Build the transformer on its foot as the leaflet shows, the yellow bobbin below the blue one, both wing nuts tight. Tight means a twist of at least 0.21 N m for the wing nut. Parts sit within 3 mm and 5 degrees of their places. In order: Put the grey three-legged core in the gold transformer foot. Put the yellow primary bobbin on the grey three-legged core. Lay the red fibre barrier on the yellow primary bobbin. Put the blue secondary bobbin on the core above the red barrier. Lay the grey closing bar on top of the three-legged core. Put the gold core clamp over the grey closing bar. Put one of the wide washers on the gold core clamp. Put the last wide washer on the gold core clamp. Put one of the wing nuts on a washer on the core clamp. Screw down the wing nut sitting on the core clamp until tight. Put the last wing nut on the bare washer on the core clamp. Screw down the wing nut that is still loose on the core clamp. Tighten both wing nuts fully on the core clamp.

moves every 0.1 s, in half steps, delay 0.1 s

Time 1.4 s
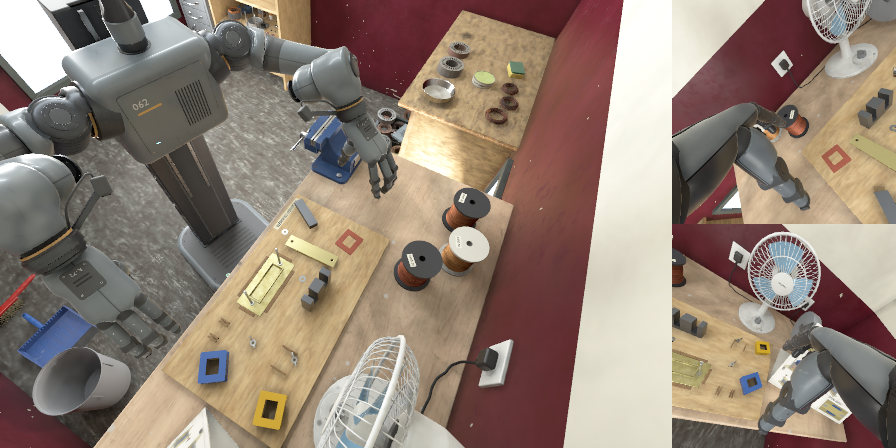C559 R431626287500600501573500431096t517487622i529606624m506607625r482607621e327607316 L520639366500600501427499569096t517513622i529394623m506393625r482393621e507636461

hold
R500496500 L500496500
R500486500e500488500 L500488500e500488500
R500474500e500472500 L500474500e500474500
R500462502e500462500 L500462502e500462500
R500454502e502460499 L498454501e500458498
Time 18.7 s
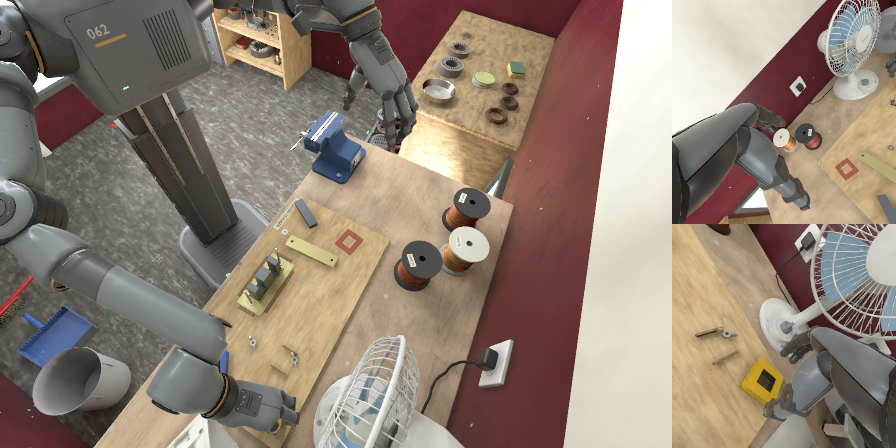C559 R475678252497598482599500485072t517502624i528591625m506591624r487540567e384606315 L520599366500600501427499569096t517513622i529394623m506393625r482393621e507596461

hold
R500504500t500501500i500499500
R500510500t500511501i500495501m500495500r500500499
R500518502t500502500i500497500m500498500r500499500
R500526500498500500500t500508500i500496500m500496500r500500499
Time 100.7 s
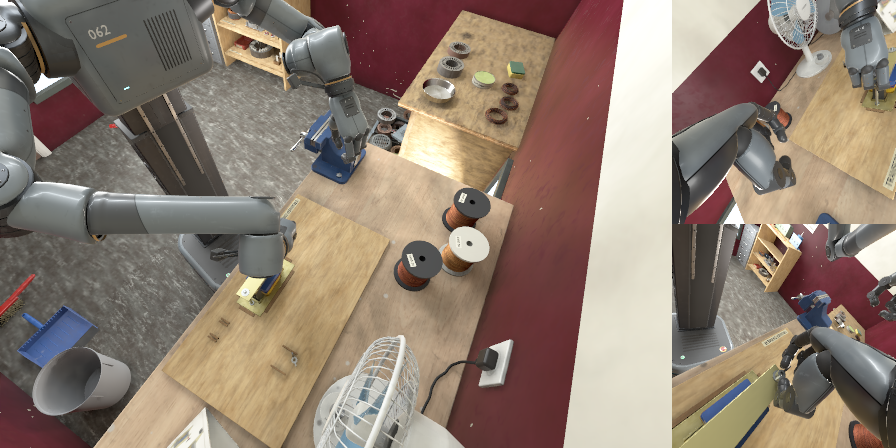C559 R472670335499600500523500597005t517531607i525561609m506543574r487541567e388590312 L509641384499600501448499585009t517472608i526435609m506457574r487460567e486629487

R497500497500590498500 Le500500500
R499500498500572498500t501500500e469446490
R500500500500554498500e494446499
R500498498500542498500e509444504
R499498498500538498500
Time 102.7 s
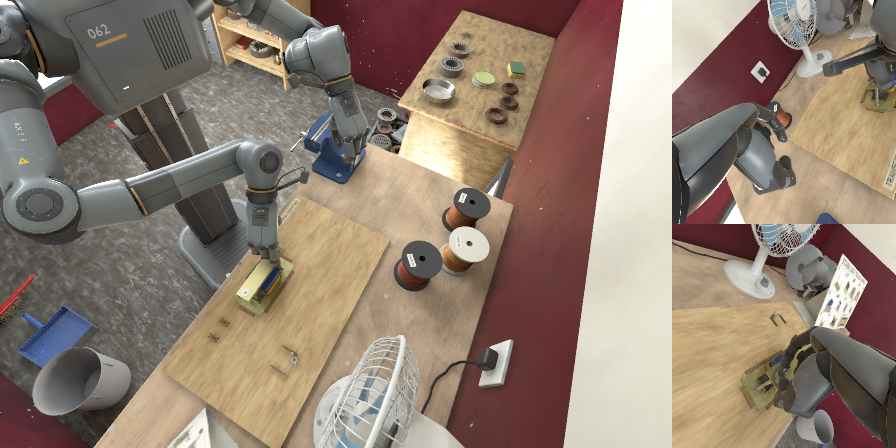C559 R470670335501600500490500401005t517531608i525561609m506543574r487541567e391611320 L509640384499600501448499585009t517472608i526435609m506457574r487460567e486629487

hold
Rt502500500
hold
R500500500501498502500
R500498500500478502500e489482485
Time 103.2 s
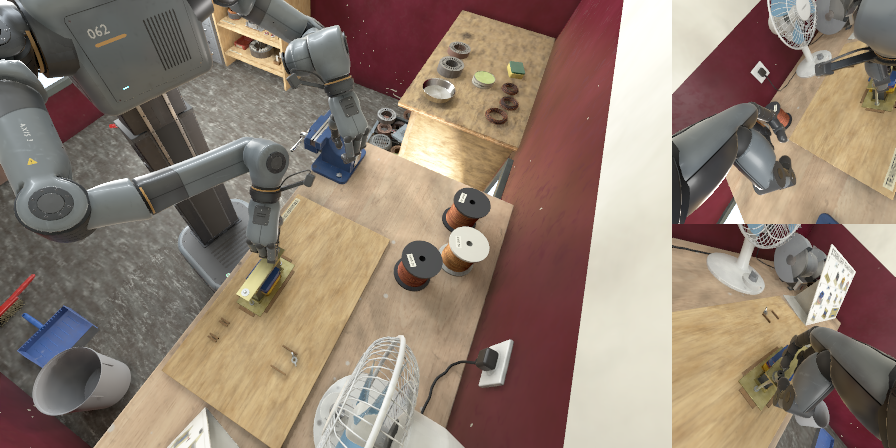C559 R470670335501600500484500401005t518531608i525561609m506543574r487541567e392612321 L509640384499600501448499585009t517472608i526435609m506457574r487460567e486629487

R500496498500452500500i500500499
R499492496500422500500t500500499
R499490496502398500500t499500500e427448453
R499488496502386499500t499500500e415438454
R501486496502382499500e414440464
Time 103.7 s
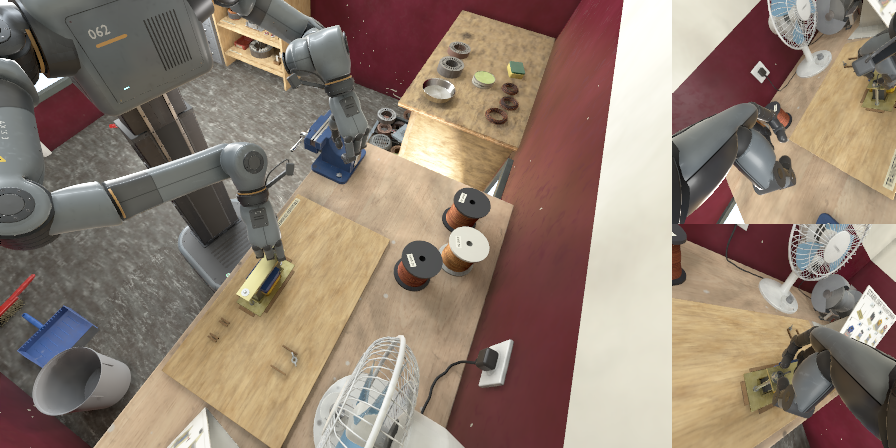C559 R470668334499600500538500408004t518531607i525561608m506543574r487541567e383604313 L509640384499600501448499585009t517472608i526435609m506457574r487460567e486629487

R502488499500380500500e422442474
R502488499500384498500e447434482
R502492499502396499500
R504496499502410499500
R506498500502420500500
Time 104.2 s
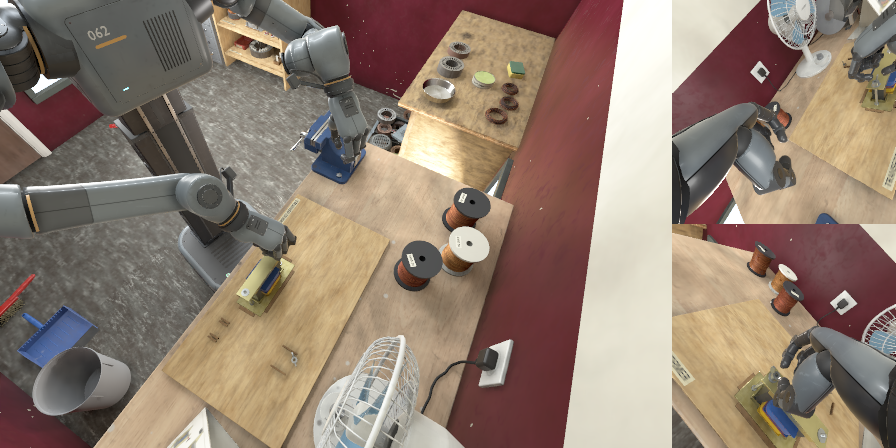C559 R470666334499600500599501488005t518531608i525561608m506543574r487541567e367587307 L509641384499600501448499585009t517472608i526435609m506457574r487460567e486630486

R505498497502434500500
R505496497502446499500e539440510
R504496499500452500500e528486505
R502498500500454500500e509532498
R499500504502450500500e501560496
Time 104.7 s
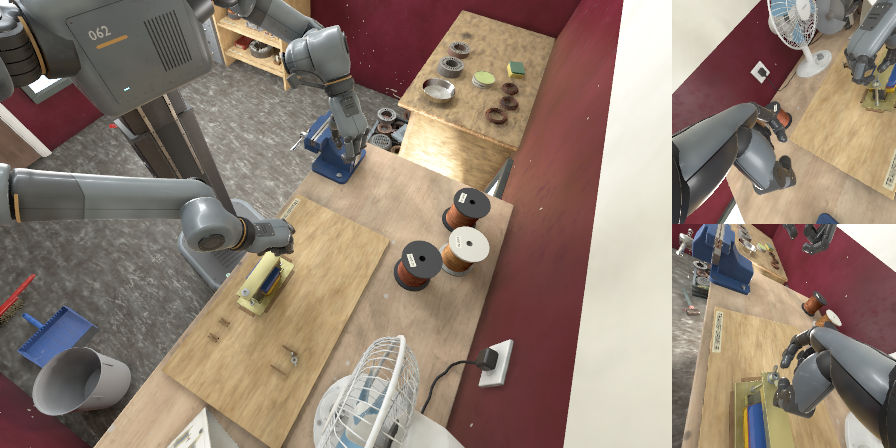C559 R472665334500600500589500546005t518531608i525561608m506543574r487541567e374573308 L509640384499600501448499585009t517472608i526435609m506457574r487460567e486629487

R500502502500432502500e512586503
R501500502500412502500
R503502503502398500500
R505504505500388500500
R502510507500396502500
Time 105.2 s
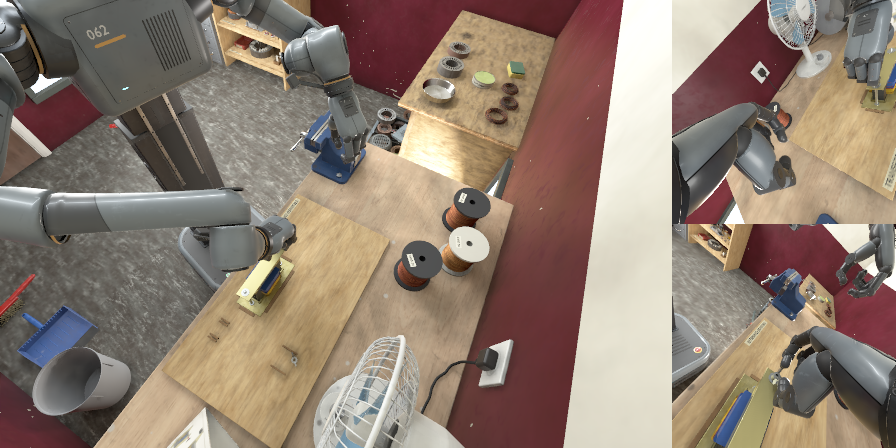C559 R472666334500600500539500592005t518531608i525561608m506543574r487541567e382591310 L509640384499600501448499585009t517472608i526435609m506457574r487460567e486629486

R501516504500422502500
R500516500498466501500e536506521
R499514498498520501500e491494494
R495508495498564501500
R495504495498596500500
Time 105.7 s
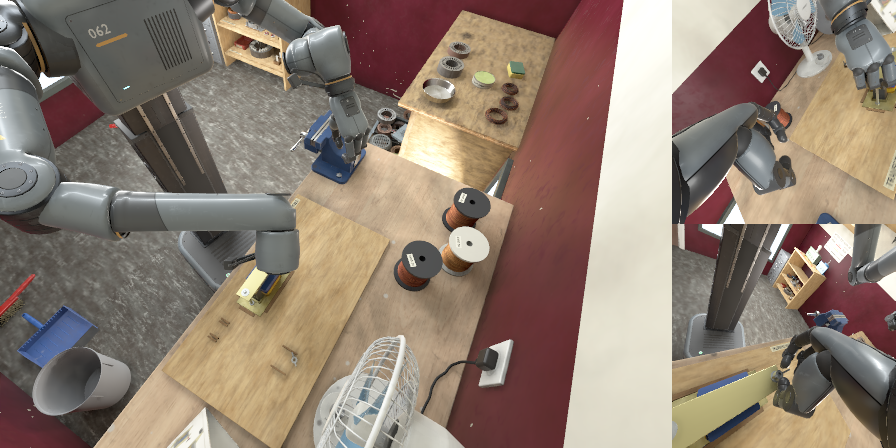C559 R473669335500600501487499599005t518531608i525561608m506543574r487541567e395595316 L510640385499600501448499585009t517472608i526435609m506457574r487460567e486629487

R496500493500608500500e407476462
R495500495500602500500
R499500498500594498500e447434480
R500498500501572496500i500499500e484416490
R500498498500552498500e498422500
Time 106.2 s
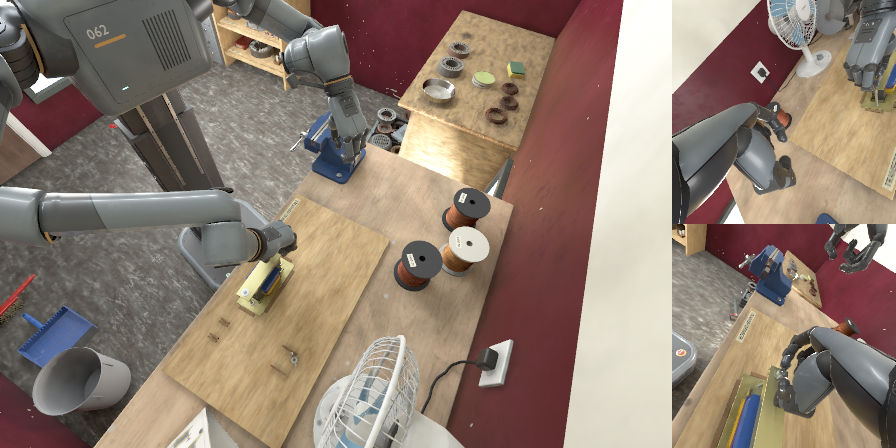C559 R472670334499600500573501568005t517531608i525562609m506543574r487541567e376586308 L509640384499600501448499585009t517472608i526435609m506457574r487460567e486629487

R500500498500546498500e505444503
R499500498500544498500
R496498501500542500500i500500501
R496502501500554500500
R496502499500570498500
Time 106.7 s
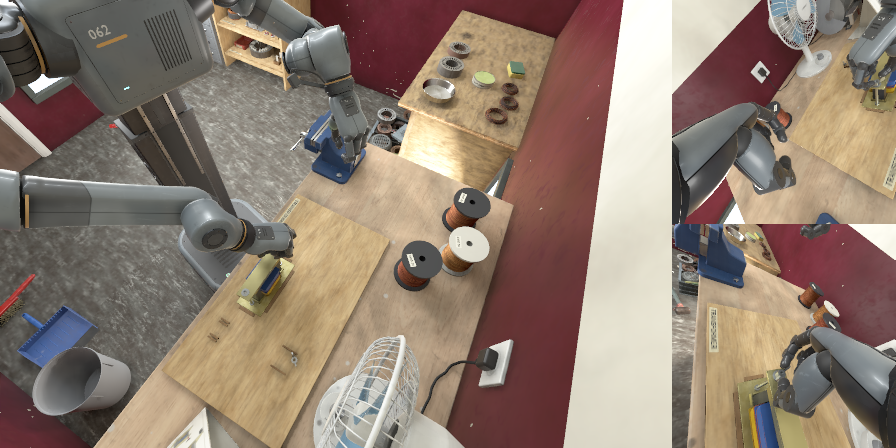C559 R471670334499600500595501530005t517531608i525562609m506543574r487541567e373576307 L509640384499600501448499585009t517472608i526435609m506457574r487460567e486629486

R496500499500580498500i500499500
R498500501500594500500e496568507
R498500501498610500500i500499499
R498500501499618498500e551558519
R498500501498618500500i500499499
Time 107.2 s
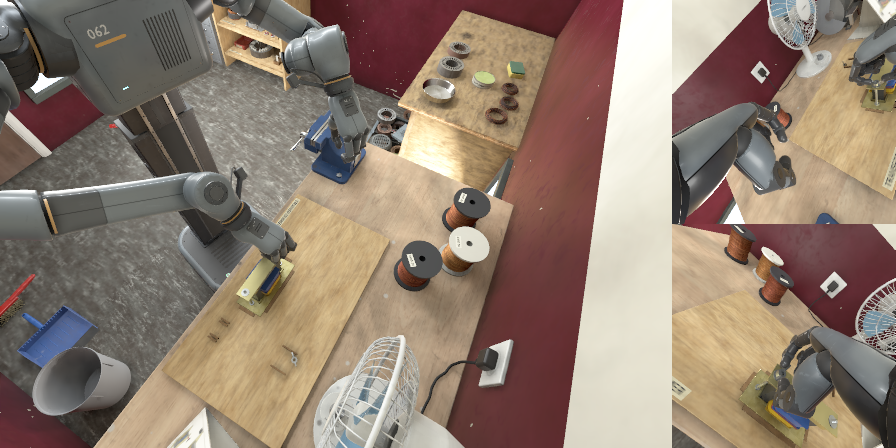C559 R470670334499600501588501452005t517531608i525562610m506543574r487541567e369596308 L509640384499600501448499585009t517472608i526435609m506457574r487460567e486629487

R498500501498618501500i500499499
R499500504500616502500i500499499e585556548
R499500506500598502500t500501499
R499498506500574502500
R499500504500542502500t501501499
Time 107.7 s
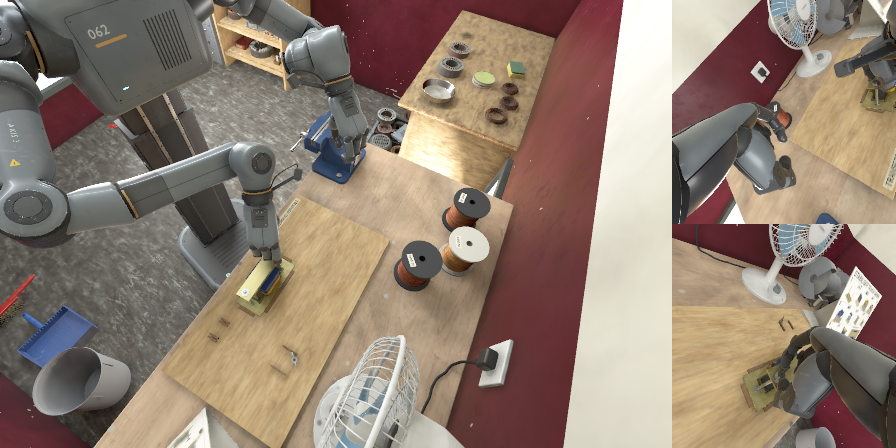C559 R470670335501600501503501400005t517531608i525561609m506543574r487541567e388611318 L509640384499600501448499585009t517472608i526435609m506457574r487460567e486629487

hold
R498500501500502502500
hold
hold
R500496500500476500500
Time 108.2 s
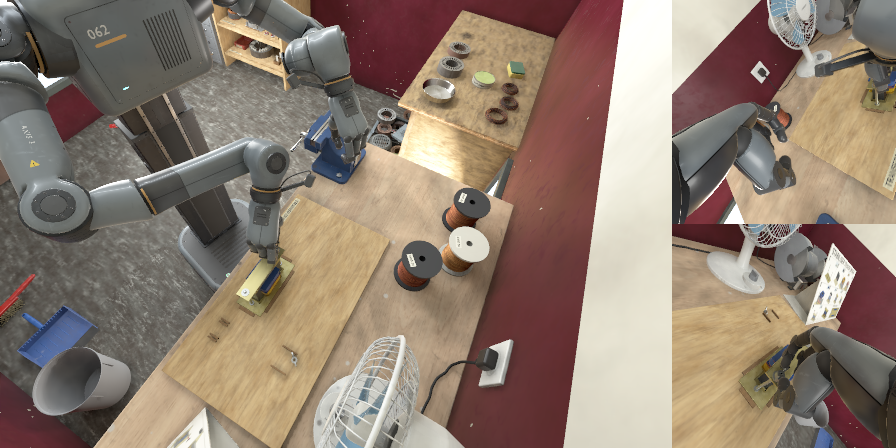C559 R470670335500600500484500401005t517531607i525561609m506543574r487541567e392614322 L509640384499600501448499585009t517472608i526435609m506457574r487460567e486629487

R500494498500448500500e469466467
R499490496500418500500
R497490495502396500500i500501500
R499488496502384500500t500500501e413440453
R501488496502380499500e413434461
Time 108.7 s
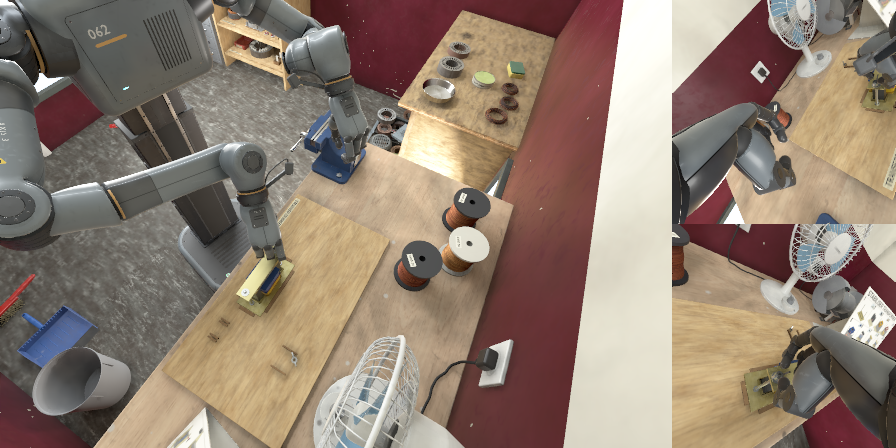C559 R470668335499600500539501408004t518531607i525561608m506543574r487541567e382605313 L509640384499600501448499585009t517472608i526435609m506457574r487460567e486629487

R503488497502382499500e426436473
R503490497500384498500e445434482
R504492499502398499500
R504496499502414499500
R504498499502424499500
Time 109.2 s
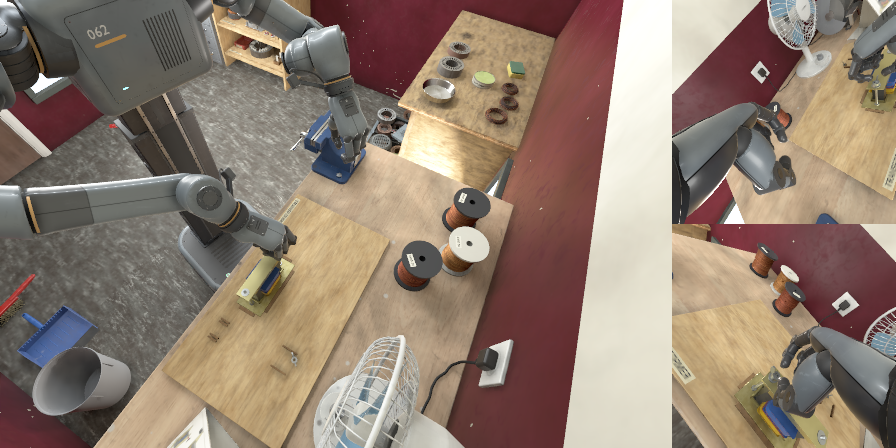C559 R470666334499600500599501490005t518531608i525562608m506543574r487541567e366588307 L509640384499600501448499585009t517472608i526435609m506457574r487460567e486629487

R504498499502434499500
R505496497502446500500
R504498499500450500500e535476507
R504498501500450500500e510526501
R501500502500444502500e502570499 Le500504498
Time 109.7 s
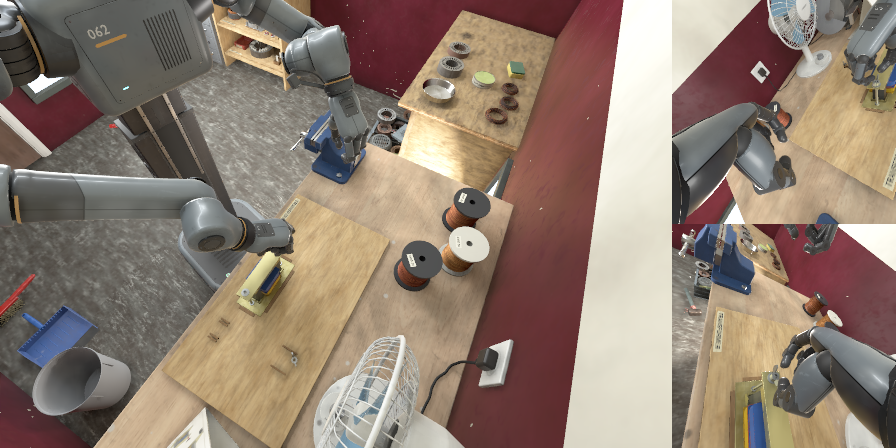C559 R472666334500600500588500547005t518531608i525562608m506543574r487541567e374573308 L509640384499600501448499585009t517472608i526435609m506457574r487460567e486629487

R500500500500424502500e517588504
R500500502502408500500
R503502505502396500500
R504506507500390502500
R502514507500404502500
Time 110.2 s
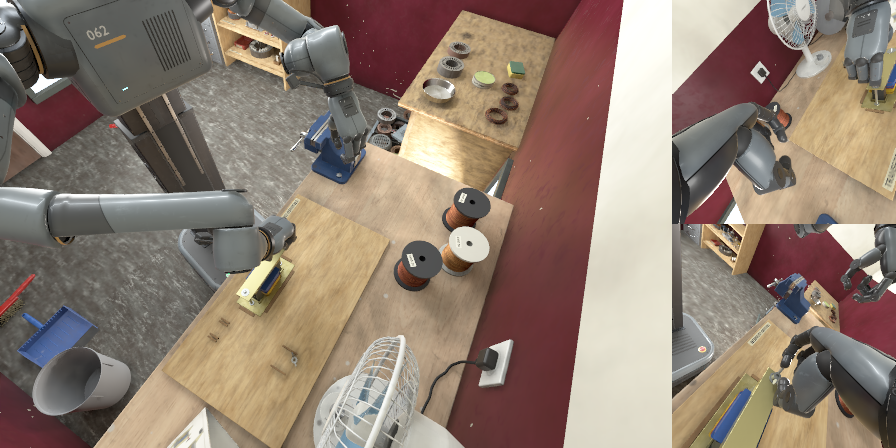C559 R472666334501600500532499595005t518531608i525562608m506543574r487541567e383591310 L509640384499600501448499585009t517472608i526435609m506457574r487460567e486629486

R501518502500432502500e571510537
R499516498498484501500e524500512
R497510497498534501500
R495506495498576500500
R496504493500602500500e409486460
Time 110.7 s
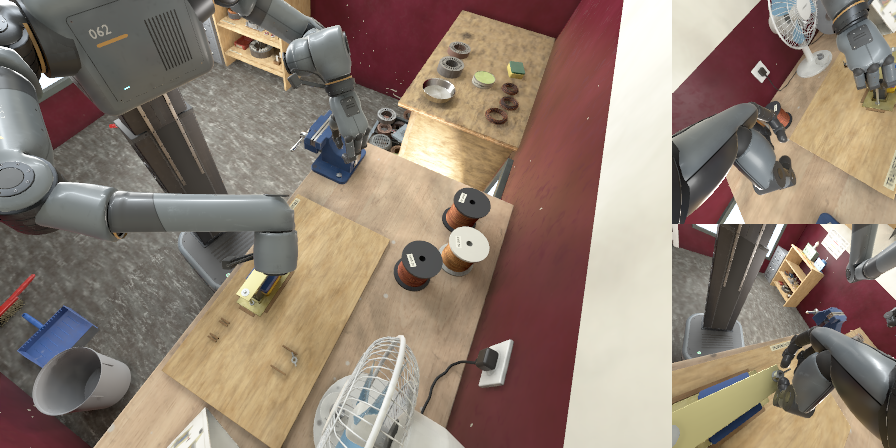C559 R473669335500600500495500600005t518531608i525562608m506543574r487541567e394595315 L510641385499600501448499585009t517472608i526435609m506457574r487460567e486629487

R497500495500606500500
R497500497500602500500e428452474
R498500500500586498500i500499501e459426483
R498500500500566498500e491416496 Le502498500
R499500498500550498500t500500499e506430501
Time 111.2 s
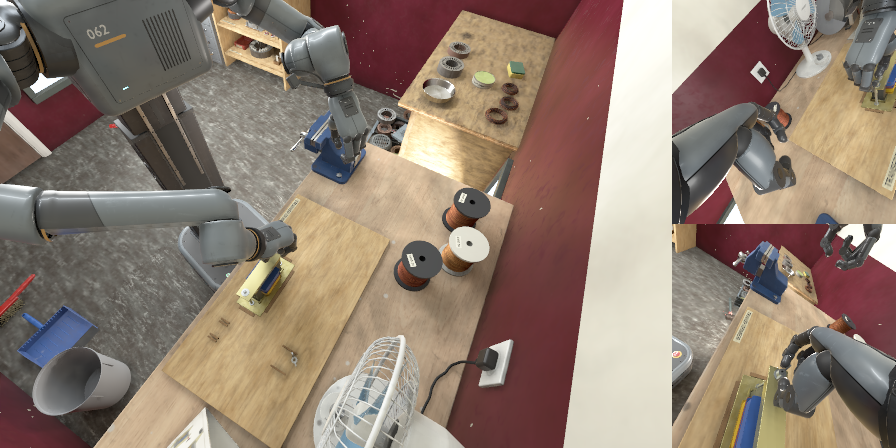C559 R472670334499600500575501566005t517531608i525562609m506543574r487541567e376584308 L509640384499600501448499585009t517472608i526435609m506457574r487460567e486629486

R499500498500544498500i500499500e507450504
R498500500500542498500
R498500501500544498500
R496502501500558500500
R496500499500574500500t501500500
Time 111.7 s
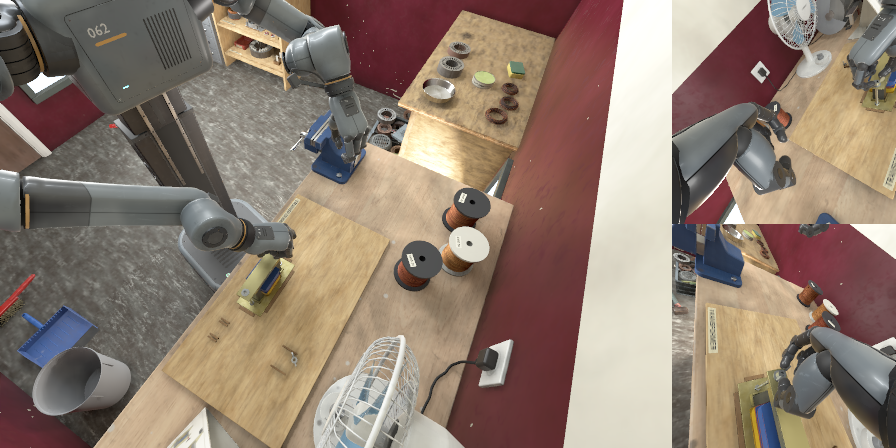C559 R471670334499600500596501528005t516531607i525561609m506543574r487541567e373577307 L509640384499600501448499585009t517472608i526435609m506457574r487460567e486629487

R496498499499586498500e477574502
R498498500499602498500i500499499
R498500500499612498500t501500501i500499499
R498500500500618500500e558562523
R498500501500618500500i500499499
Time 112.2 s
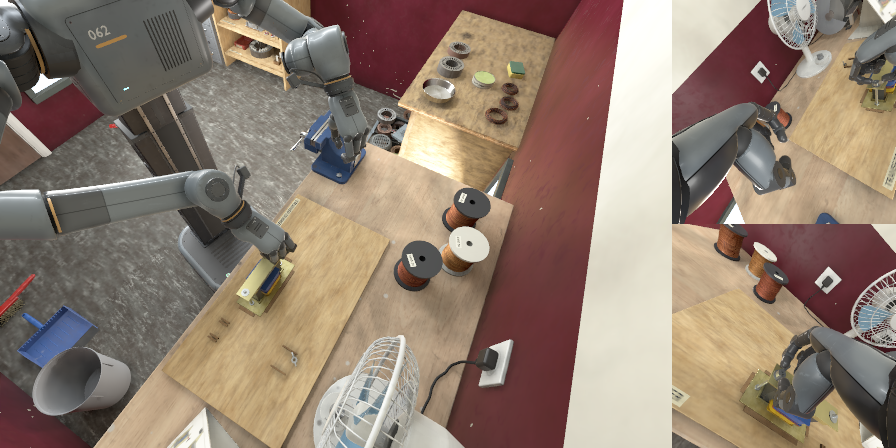C559 R470670334500600501584501447005t517531607i525561609m506543574r487541567e370597308 L509640385499600501448499585009t517472608i526435609m506457574r487460567e486629487

R498500501498618500500e586554543
R499500506498614501500
R499498506499592504500
R499500506500566502500t500502499
R500500502500534502500e526512519
